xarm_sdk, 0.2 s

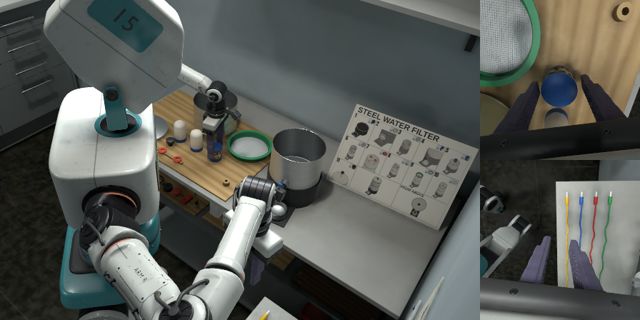R 332 -254 274, 0 0 -100, 54 -84 0, 32. L 354 447 53, -1 1 -100, -54 -84 0, 72. Base. Camera 170 -800 1119, 17 73 -66, 98 -18 5
right.set_servo_cartesian([332.0, -253.7, 273.5, 179.8, 0.2, 32.9])
right.set_gripper_position(215)
left.set_servo_cartesian([354.2, 446.5, 53.2, -179.9, 0.4, -32.7])
left.set_gripper_position(475)
base.move(0.0, 0.0, 0.0)

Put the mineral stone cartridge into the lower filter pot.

left.set_servo_cartesian([354.6, 446.7, 46.5, -179.8, 0.3, -32.7])
base.move(0.1, 0.0, 0.0)
